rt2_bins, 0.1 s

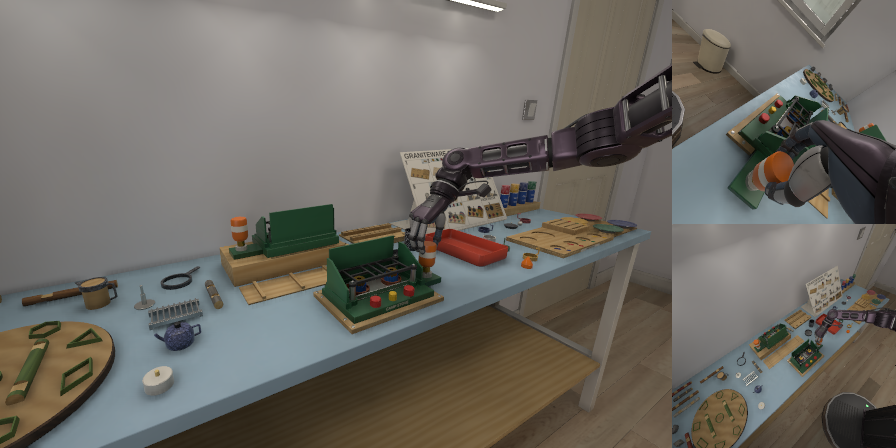R 510 -299 87, 0 -1 -100, 39 92 -1, 32, tips 12 18 105, 20 63 105, 5 63 105, -9 34 55, -18 33 49. Base. Camera 271 390 355, 56 -77 -29, -81 -58 -1

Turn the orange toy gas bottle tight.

0 128 128 128 128 128 94 203 128 130 127 128 127 128 128 127 127 128 128 127 128 128 128 128 128 128
